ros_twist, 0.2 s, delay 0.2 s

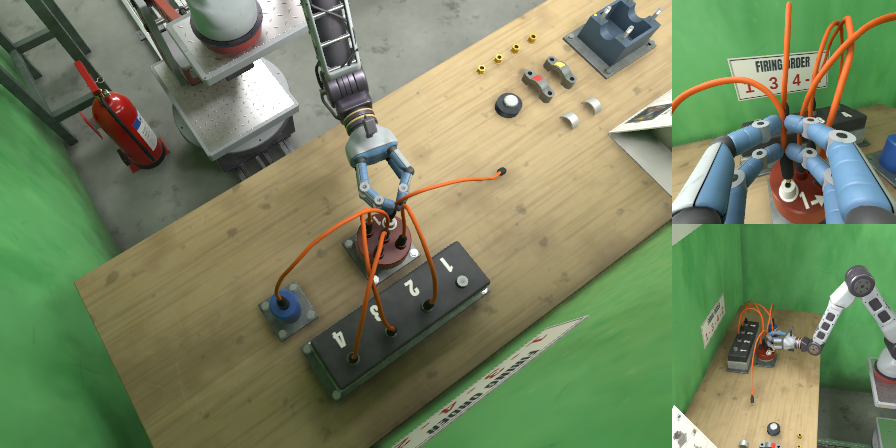R 940 2 174, 96 -24 -12, -25 -97 -6, 1, tips 19 -9 145, 18 8 144, -18 9 144, -18 -8 144. Base. Camera 1145 -248 926, -29 18 -94, 56 83 -2

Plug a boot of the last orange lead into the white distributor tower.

twist: {linear: {x: 0.000, y: 0.000, z: 0.000}, angular: {x: 0.00, y: 0.00, z: 0.00}}
gripper: {position: 0.000}
thumb: {thumb_x: 0.000, thumb_y: 0.000, thumb_z: 0.000}
index: {index_x: 0.000, index_y: 0.000, index_z: 0.000}
middle: {middle_x: 0.000, middle_y: 0.000, middle_z: 0.000}
ring: {ring_x: 0.000, ring_y: 0.000, ring_z: 0.000}
cmd_vel: {linear: {x: 0.000, y: 0.000}, angular: {z: 0.00}}
